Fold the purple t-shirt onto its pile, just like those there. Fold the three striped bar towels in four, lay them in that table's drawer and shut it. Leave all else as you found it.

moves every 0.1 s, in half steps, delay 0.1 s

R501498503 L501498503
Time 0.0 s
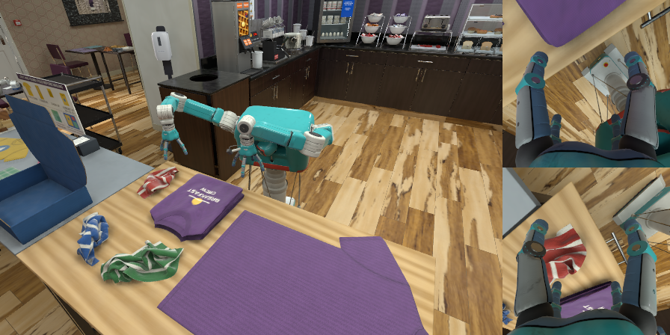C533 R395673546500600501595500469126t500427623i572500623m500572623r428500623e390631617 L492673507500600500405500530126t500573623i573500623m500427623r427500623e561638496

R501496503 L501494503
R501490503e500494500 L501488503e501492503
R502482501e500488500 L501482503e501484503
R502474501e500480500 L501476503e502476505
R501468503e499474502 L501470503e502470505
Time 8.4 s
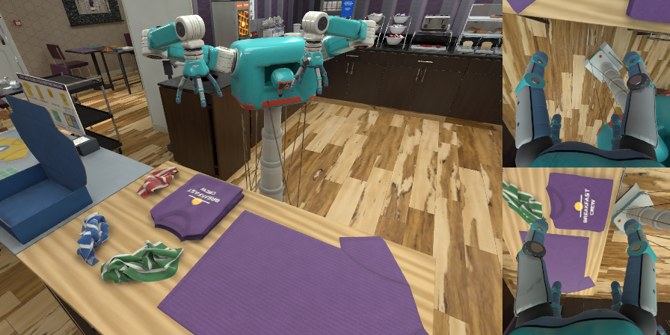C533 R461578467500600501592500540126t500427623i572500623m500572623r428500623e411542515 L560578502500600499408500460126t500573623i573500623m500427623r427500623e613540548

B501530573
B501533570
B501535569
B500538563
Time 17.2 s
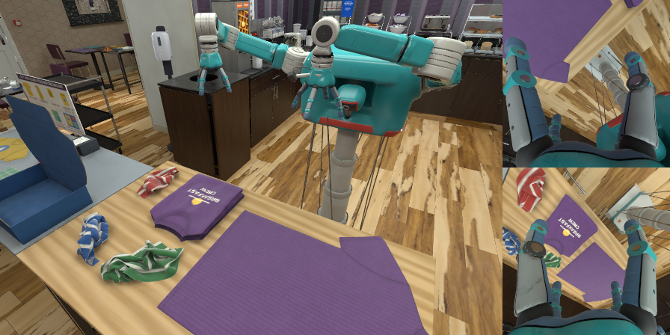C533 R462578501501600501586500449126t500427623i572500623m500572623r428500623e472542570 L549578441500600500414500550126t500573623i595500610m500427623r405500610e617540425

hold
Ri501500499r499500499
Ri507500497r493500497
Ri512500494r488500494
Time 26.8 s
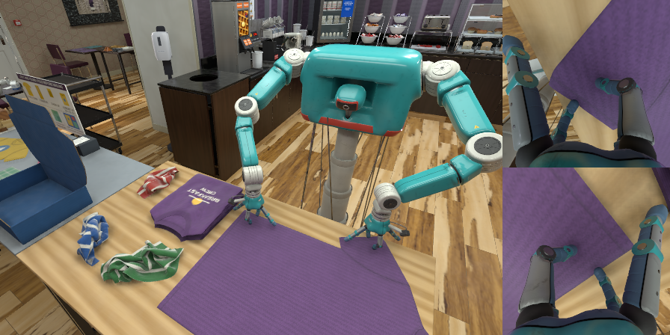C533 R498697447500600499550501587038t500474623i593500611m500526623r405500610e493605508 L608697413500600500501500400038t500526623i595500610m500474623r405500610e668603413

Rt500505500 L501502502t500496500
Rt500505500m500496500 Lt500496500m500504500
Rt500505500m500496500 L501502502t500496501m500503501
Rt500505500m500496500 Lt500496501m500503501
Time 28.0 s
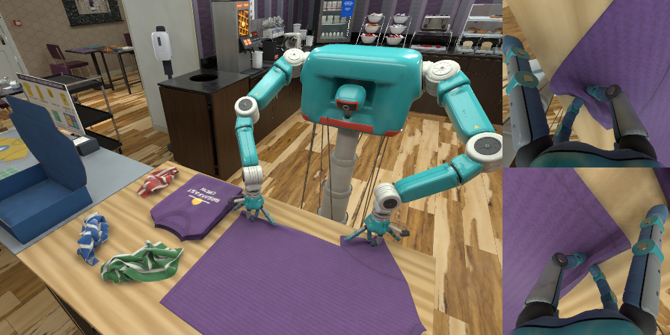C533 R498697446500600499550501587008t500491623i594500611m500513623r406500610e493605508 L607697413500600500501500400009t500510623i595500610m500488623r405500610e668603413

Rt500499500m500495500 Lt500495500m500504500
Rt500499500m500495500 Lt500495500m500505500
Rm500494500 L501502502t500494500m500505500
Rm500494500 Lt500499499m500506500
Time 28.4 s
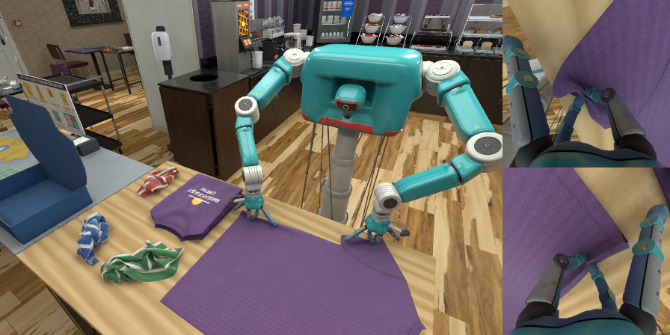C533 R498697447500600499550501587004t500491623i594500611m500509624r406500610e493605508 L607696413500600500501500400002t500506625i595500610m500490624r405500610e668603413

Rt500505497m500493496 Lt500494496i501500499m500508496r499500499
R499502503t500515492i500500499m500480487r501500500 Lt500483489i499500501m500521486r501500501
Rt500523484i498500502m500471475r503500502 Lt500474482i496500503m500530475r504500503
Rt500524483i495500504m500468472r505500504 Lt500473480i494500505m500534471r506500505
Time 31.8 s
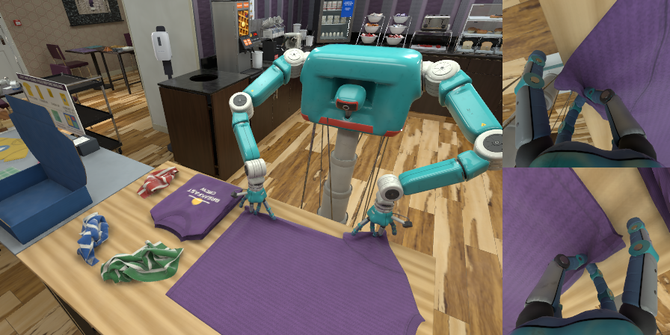C533 R502693453500600499550501587000t500493623i575500622m500507623r418500619e486601514 L611691419500600500501500400000t500505624i575500622m500492623r424500622e673600412

R518494531 L518490531
R519496533 L520492534
R519496533 L519494533
R517496529 L517496529
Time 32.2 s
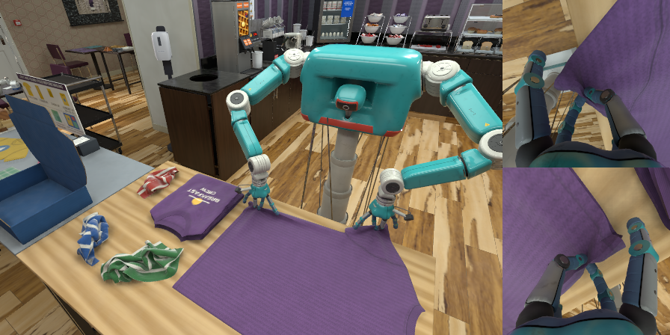C533 R506692460500600499550500587000t500493623i575500622m500507623r417500619e483601518 L615690426500600500501500400000t500505624i575500622m500492623r424500622e677600413

R513496522 L514496524
R510498517 L511496519
R506498510 L506498510
hold
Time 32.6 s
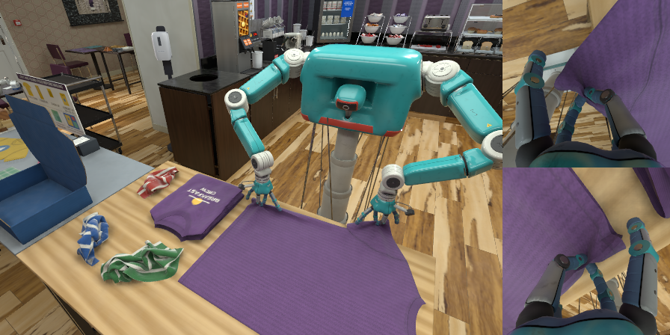C533 R508692464500600499550500587000t500493623i575500622m500507623r417500619e482601521 L618689431500600500501500400000t500505624i575500622m500492623r424500622e679601413

hold
hold
hold
hold
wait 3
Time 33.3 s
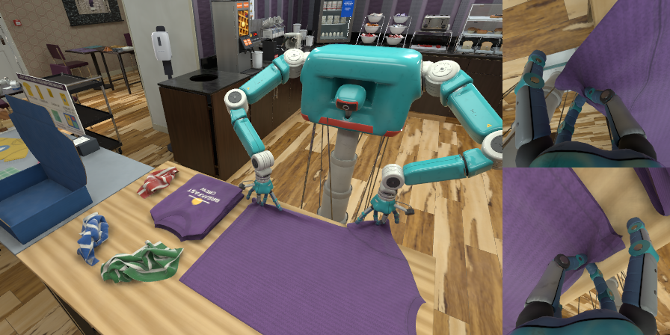C533 R508692465500600499550500587000t500493623i575500622m500507623r417500619e482601521 L618690431500600500501500400000t500505624i575500622m500492623r424500622e679601413

hold
R507498512 L507496512e501496497
R513496522 L514494524498502501500
R519496533 L520490534498504501500
R522496538 L523488540500504500500
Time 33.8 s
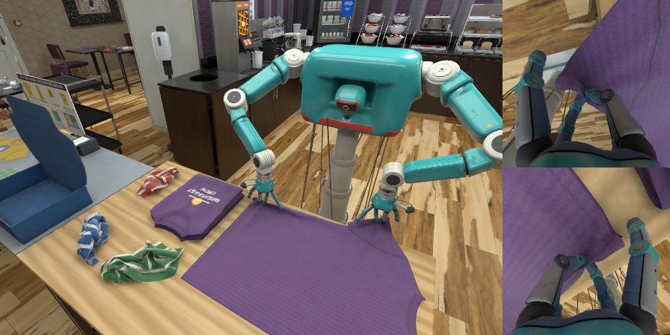C533 R511692468500600499550500587000t500493623i575500622m500507623r417500619e481601523 L620689435500600499500499400000t500505624i575500622m500492623r424500622e680601413

R523498540501500502500 L525486541500504500500
R522498538 L522482538500506500500
R522496538 L522480538499506498500
R521494536 L521478536500506500500
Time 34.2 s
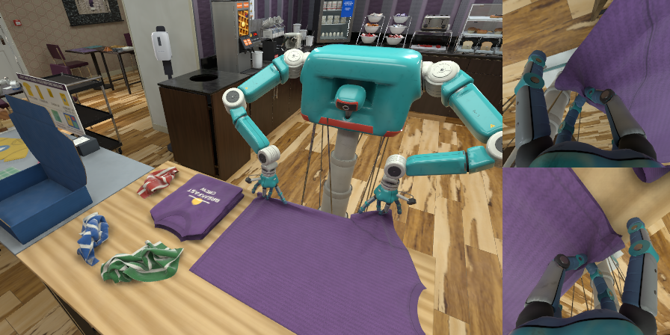C533 R516692477500600500550500587000t500493623i575500622m500507623r417500619e479601527 L625686443500600499496499400000t500505624i575500622m500492623r424500622e684601414

R518494534 L519476533500506500500e509492499
R516496530 L516476528500506500500e503490498
R513496522 L512478521500504500500
R509496515 L509484515502504499500
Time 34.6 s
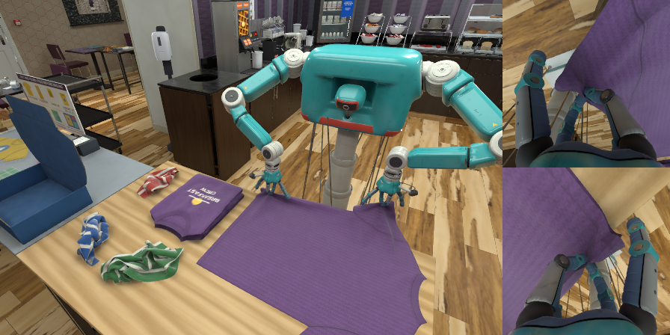C533 R519691483500600500550500586000t500493623i575500622m500507623r417500619e478601530 L628681449500600499492499400000t500505624i575500622m500492623r424500622e685600414

L505490509
hold
hold
hold
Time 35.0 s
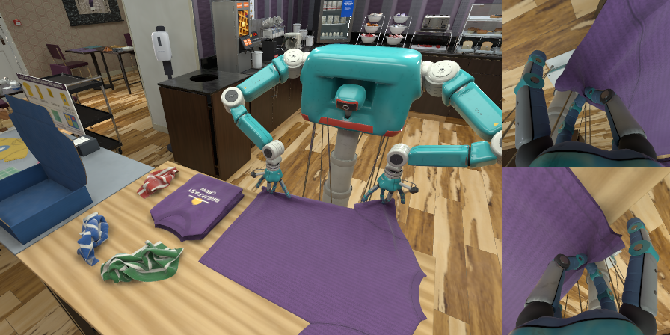C533 R520691484500600500550500586000t500493623i575500622m500507623r417500619e478601530 L629680450500600500491500400000t500505624i575500622m500492623r424500622e685599414

hold
hold
hold
hold
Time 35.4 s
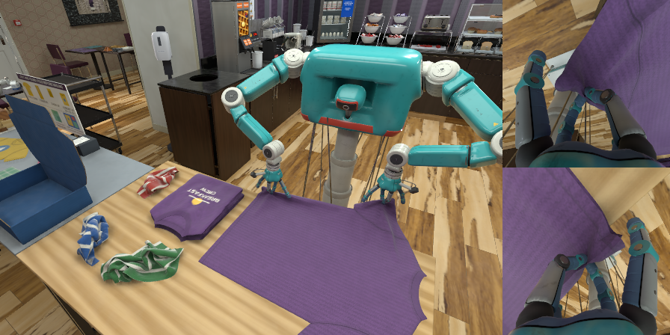C533 R520691484500600500550500586000t500493623i575500622m500507623r417500619e478601530 L629680450500600500491500400000t500505624i575500622m500492623r424500622e685599414

R510496517 L506484510498504501500
R518496531 L512470516498506501500
R516494530502502499500e495498508 L509462511500510500500
R510490517 L501458502500514500500
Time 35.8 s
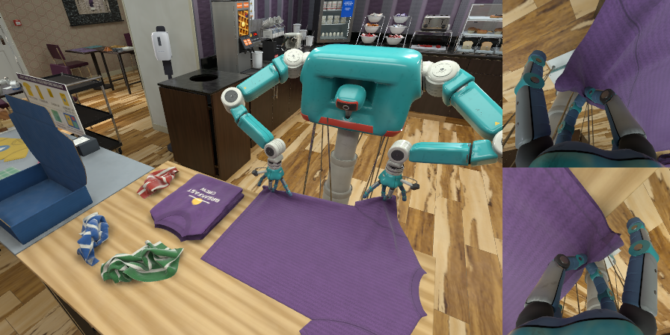C533 R522691488500600500551500586000t500493623i575500622m500507623r417500619e477602532 L630675452500600499486499401000t500505624i575500622m500492623r424500622e686597414

R500486500503500498500 L490458483500514500500
R494484490 L481462467500514500500
R490484483503500498500 L474466457500514500500e487454482
R489484481505500497500 L471470452500514500500
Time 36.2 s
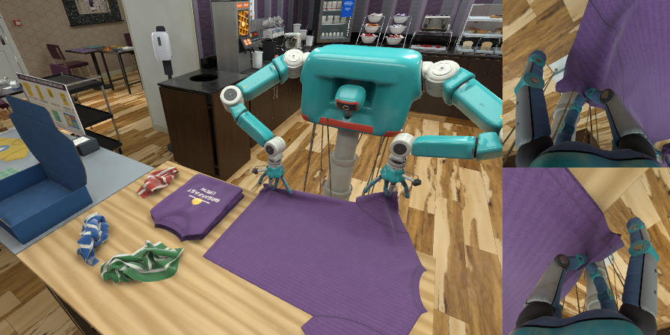C533 R521688487502600503551497586000t500493623i575500622m500507623r417500619e477599531 L627667446500600500476500403000t500505624i575500622m500492623r424500622e685589410

R488486479505500497500 L470476450500514500500
R489488481505500497500 L471478452502516499500
R490490483507500496500 L471480452502516499500
R492492482507500496500 L472482454503516501500
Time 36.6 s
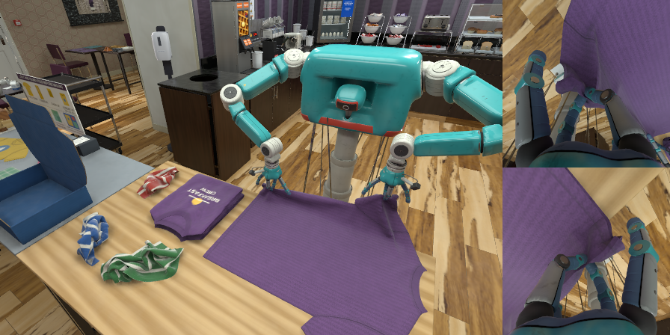C533 R519686482504600507551492586000t500493623i575500622m500507623r417500619e477597528 L620663435501600501465501406000t500505624i575500622m500492623r424500622e682582408

R490492480507500496500 L472486454504518500500
R489492481509500495500 L473488451503518498500
R490494483509500495500 L471490452503516498500e477482493
R491496485509500495500 L472492454503516498500e475486494
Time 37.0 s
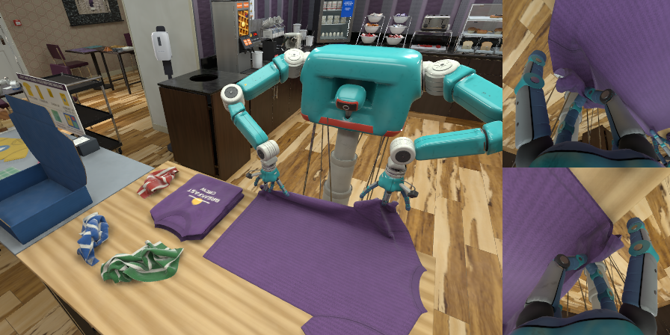C533 R516685478508599513550485585000t500493623i575500622m500507623r417500619e478597524 L614661424502600504453504412000t500505624i575500622m500492623r424500622e678578407

R492498486509500495500m500467471 L472498454503518498500e474492495
R492498486509500495500 L472504454506518499500
R492498486509500495500 L472508454508518498500
R492500486509500495500 L472512454506520499500
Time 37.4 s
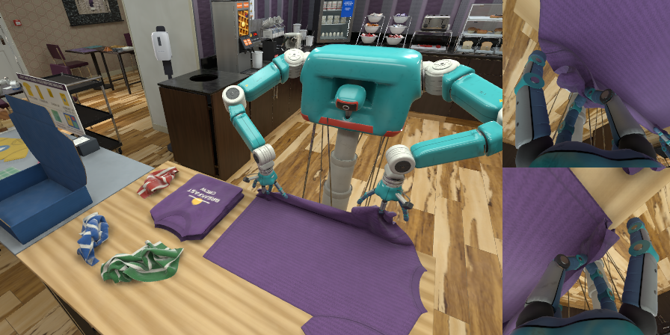C533 R515685475512597520550477584000t500493623i575500622m500507623r417500619e480597521 L608662414504600508442509419000t500505624i575500622m500492623r424500622e671578406

R493502488510500494500 L472516454506520499500
R494502490510500494500 L474518457506518499500
R494502490510500494500 L475520459508518498500
R495502491510500494500 L477524460508516498500
